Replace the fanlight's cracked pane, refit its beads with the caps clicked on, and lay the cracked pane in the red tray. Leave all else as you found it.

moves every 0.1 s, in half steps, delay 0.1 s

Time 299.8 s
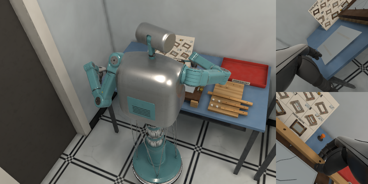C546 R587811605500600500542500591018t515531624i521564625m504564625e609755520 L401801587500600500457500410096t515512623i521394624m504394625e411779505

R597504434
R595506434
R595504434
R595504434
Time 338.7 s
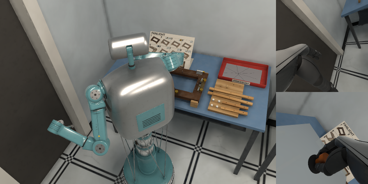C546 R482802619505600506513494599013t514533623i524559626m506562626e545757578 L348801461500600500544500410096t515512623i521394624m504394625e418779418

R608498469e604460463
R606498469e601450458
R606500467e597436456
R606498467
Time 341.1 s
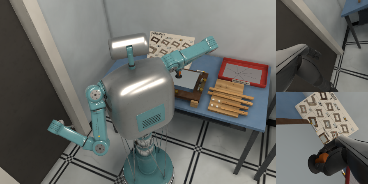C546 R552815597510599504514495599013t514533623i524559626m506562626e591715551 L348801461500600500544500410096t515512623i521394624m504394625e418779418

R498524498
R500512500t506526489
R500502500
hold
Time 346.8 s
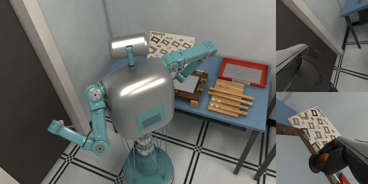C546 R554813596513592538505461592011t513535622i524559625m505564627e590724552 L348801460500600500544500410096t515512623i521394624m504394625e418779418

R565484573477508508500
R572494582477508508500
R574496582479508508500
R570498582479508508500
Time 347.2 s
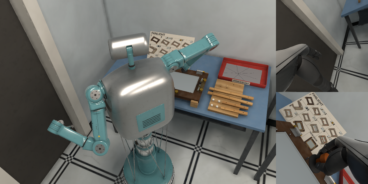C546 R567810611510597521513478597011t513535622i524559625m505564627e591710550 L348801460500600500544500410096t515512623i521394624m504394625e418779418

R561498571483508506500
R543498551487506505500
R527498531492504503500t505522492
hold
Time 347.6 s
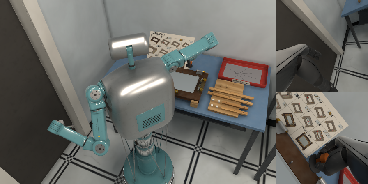C546 R578810623506599510518489598011t513535622i524559625m505564627e590709552 L348801460500600500544500410096t515512623i521394624m504394625e418779418

R502500502500500500500
hold
R500500500
B500499500
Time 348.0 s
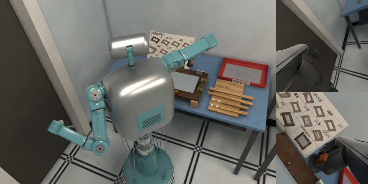C546 R579810624506599509518490598011t514535623i524559625m505564627e590710552 L348801460500600500544500410096t515512623i521394624m504394625e418779418

B503492500
B508478500
B514464500
B518454500
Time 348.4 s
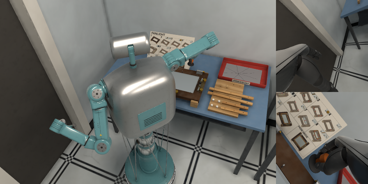C546 R583809628507599509518490598011t514535623i524559625m505564627e593710555 L351801464501600500544500410096t515512623i521394624m504394625e421779421

B520449499
B519450499
B516457500
B512468500
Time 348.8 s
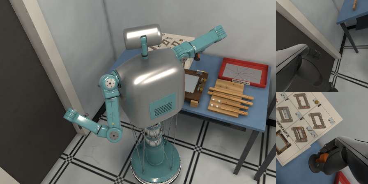C546 R599810646506599509518490598011t514535623i524559625m505564627e608710572 L368801483500600500544500410096t515512623i521394624m504394625e436779438

B507483500
hold
hold
hold
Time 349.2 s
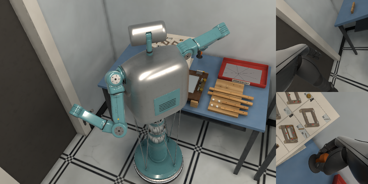C546 R604810651506599509518490598011t514535623i524559625m505564627e615710579 L372801488500600500544500410096t515512623i521394624m504394625e443779446

hold
hold
hold
hold
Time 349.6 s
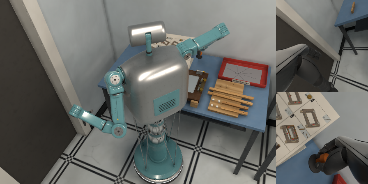C546 R604810651506599509518490598011t514535623i524559625m505564627e615710578 L372801487500600500544500410096t515512623i521394624m504394625e442779445

hold
hold
R508500519
R518500540
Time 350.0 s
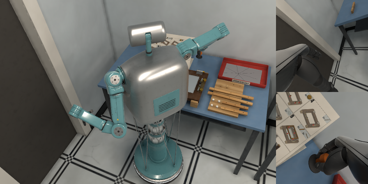C546 R604810651506599509518490598011t514535623i524559625m505564627e615710579 L372801487500600500544500410096t515512623i521394624m504394625e442779445

R529500565
R536502580
R531500572
R523500551
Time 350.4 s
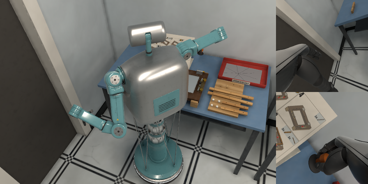C546 R610810665506599508519491598011t514535623i524559625m505564627e614717581 L372801487500600500544500410096t515512623i521394624m504394625e442779445

R511498527
hold
Ri497488496m500484492
hold
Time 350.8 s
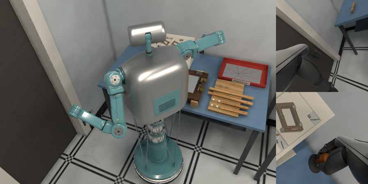C546 R612810670506599509518490598011t514535623i524559625m505564627e613724582 L372801487500600500544500410096t515512623i521394624m504394625e442779445

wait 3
R500500500
hold
hold
R500520500
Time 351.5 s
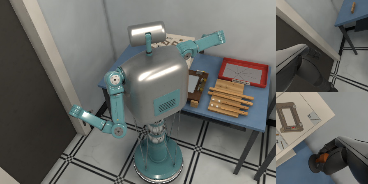C546 R612810670506599509518490598012t515535623i524559626m505563627e613724582 L372801487500600500544500410096t515512623i521394624m504394625e442779445

R500546500
R500574500
R500592500
R500602500
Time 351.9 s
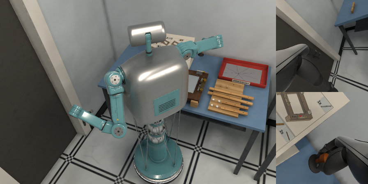C546 R612821670506599509518490598012t515535623i524559626m505563627e612732582 L372801487500600500544500410096t515512623i521394624m504394625e442779445

R500596500
R498574500
R500550502
R502534502
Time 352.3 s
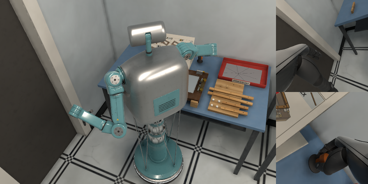C546 R612839670506599509518490598012t515535623i524559626m505563627e605749584 L372801487500600500544500410096t515512623i521394624m504394625e442779445

R502526500t502517494i498491497m500488495
R500514500t501506498i499497499m500496498
Rt500499500i500501500m500501500
R500502500t500499500i500501500m500501500
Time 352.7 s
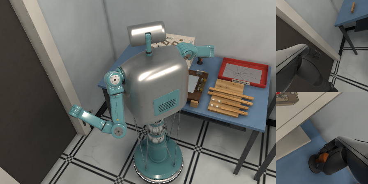C546 R612843670506599509518490598013t515534623i524560626m505564627e601753585 L372801487500600500544500410096t515512623i521394624m504394625e442779445

Rt500498500i500501500m500502500
Rt500498500i500502500m500502500
Rt500494500i500507499m500505499
Rt500488501i499512500m501509499
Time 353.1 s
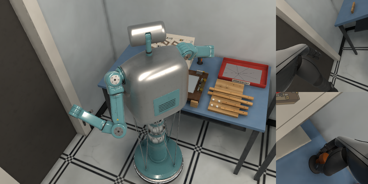C546 R612843670506599509518490598018t514531623i524562626m505567627e601754585 L372801487500600500544500410096t515512623i521394624m504394625e442779445

Rt501484501i500516500m501512499
hold
hold
hold
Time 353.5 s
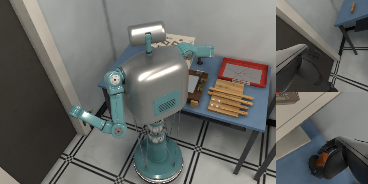C546 R612843670506599509518490598047t515516624i524579626m506579626e601754585 L372801487500600500544500410096t515512623i521394624m504394625e442779445

Rt500499500
hold
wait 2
R500480500
R500458500500498500500
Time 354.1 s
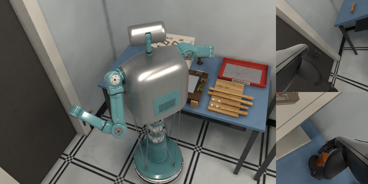C546 R612843670506599509518490598050t515514624i524579626m506580626e601754585 L372801487500600500544500410096t515512623i521394624m504394625e442779445

R500440498500496500500
R500428498498494500500
R498410496498490502500
R494402485498486502500
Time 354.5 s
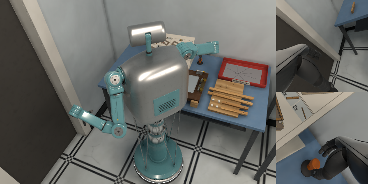C546 R612829670506599509515490598050t515514624i524580626m506580626e607744583 L372801487500600500544500410096t515512623i521394624m504394625e442779445

R482422458496482502500
R467452432496480502500
R458478417496482502500
R457494411496484504500
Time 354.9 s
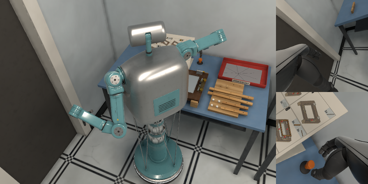C546 R607815660505600508503492600050t515514624i524580626m506580626e614722581 L372801487500600500544500410096t515512623i521394624m504394625e442779445

R460500407496486504500
R458502401496486502500
R450502402496484502500
R439502411496480502500
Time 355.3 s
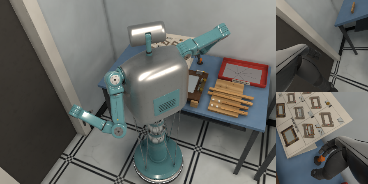C546 R598815641504600506492494600050t515514624i524580626m506580626e615710577 L372801487500600500544500410096t515512623i521394624m504394625e442779445

R425502434496478502500
R409500470494476501500
R399500507494478501500
R401502540496480502500
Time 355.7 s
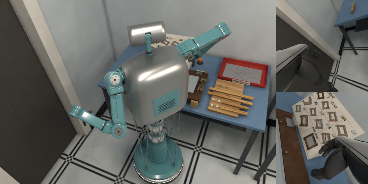C546 R581815630502600504477497597050t515514624i524580626m506580626e616707576 L372801487500600500544500410096t515512623i521394624m504394625e442779445

R407502559498482502500
R410500567498482502500
R412498567498484502500
R415498565498484502500
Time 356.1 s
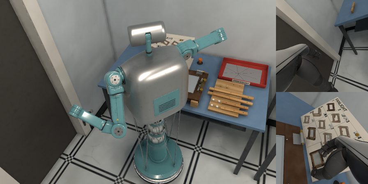C546 R562815642501600502465499594050t515514624i524580626m506580626e614719581 L372801487500600500544500410096t515512623i521394624m504394625e442779445

R421500558498484502500e469582525
R439500544498488500500
R461498528500492500500
R483500510500496500500
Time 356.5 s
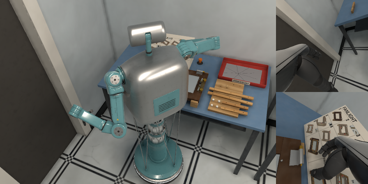C546 R548815653500600500456500590050t515514624i524580626m506580626e608736586 L372801487500600500544500410096t515512623i521394624m504394625e442779445

hold
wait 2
Ri499501500
Rt500495501i499507501m500503500
Rt500485501i498516501m500512501
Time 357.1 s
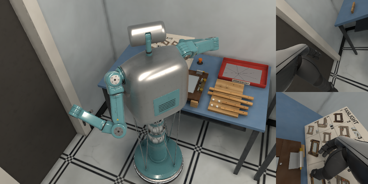C546 R546815654500600500455500589050t515514624i524580626m506580626e607738587 L372801487500600500544500410096t515512623i521394624m504394625e442779445

Rt500480500i498519500m499521501
Rt500480498i498516498m498522499
Rt500487497i499511497m498515498
hold
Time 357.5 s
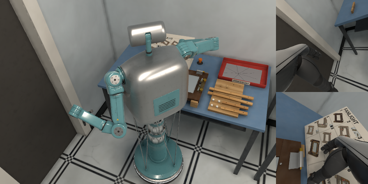C546 R546815653500600500455500589090t515494625i522601626m505599627e607738587 L372801487500600500544500410096t515512623i521394624m504394625e442779445

Rt500497499
Rm500501500
hold
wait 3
B500500498
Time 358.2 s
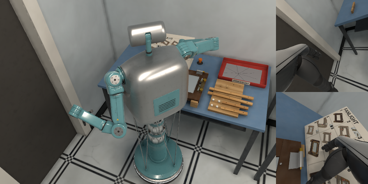C546 R546815653500600500455500589096t515488623i521602625m504606625e607738587 L372801487500600500544500410096t515512623i521394624m504394625e442779445

B499501491
B499501481
B498501471
B498501461
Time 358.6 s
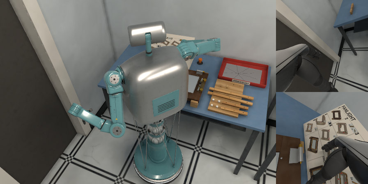C546 R552815651500600500459500591096t515488623i521602625m504606625e609738583 L371801492500600500541500409096t515512623i521394624m504394625e441779446

B497501452
B497501443
B496502436
B496502431
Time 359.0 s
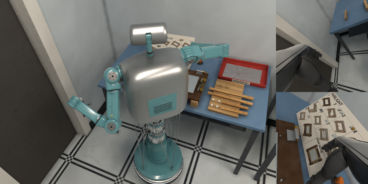C546 R574815640500600500473500596096t515488623i521602625m504606625e619738566 L371801510500600500526500403096t515512623i521394624m504394625e433779454

B495502426
B495503423
B495503421
B496502421
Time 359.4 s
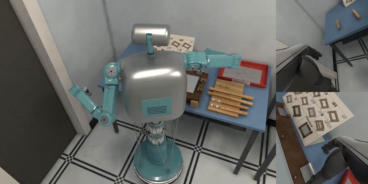C546 R601815617500600500496500600096t515488623i521602625m504606625e628738535 L374801537500600500504500400096t515512623i521394624m504394625e422779468

R500500502 B496502422
B496502425
B496502429
B496502434
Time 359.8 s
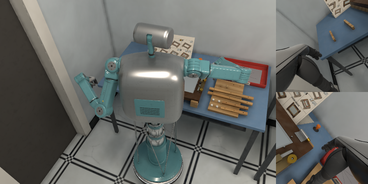C546 R624815588500600500519500598096t515488623i521602625m504606625e631738502 L384801563500600500480500402096t515512623i521394624m504394625e415779485

B496502441
R500500500 B497502449
B497501457
B498501466
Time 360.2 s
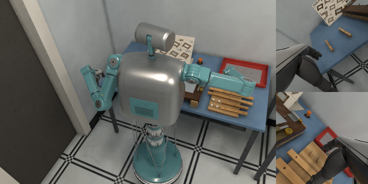C546 R636815564500600500536500593096t515488623i521602625m504606625e628738476 L395801580500600500464500407096t515512623i521394624m504394625e412779499

B499501476
B499500487
hold
hold
